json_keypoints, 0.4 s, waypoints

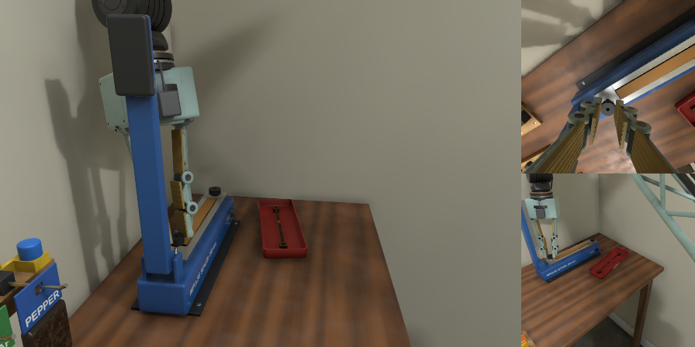R 909 -99 116, -17 14 -98, -66 -75 0, 24. Camera 692 451 400, 13 -94 -32, -99 -14 1
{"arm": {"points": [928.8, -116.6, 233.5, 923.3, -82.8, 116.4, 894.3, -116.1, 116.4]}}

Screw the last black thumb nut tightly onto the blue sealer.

{"arm": {"points": [929.8, -115.5, 227.6, 922.8, -83.4, 110.5, 896.8, -113.2, 110.6]}}
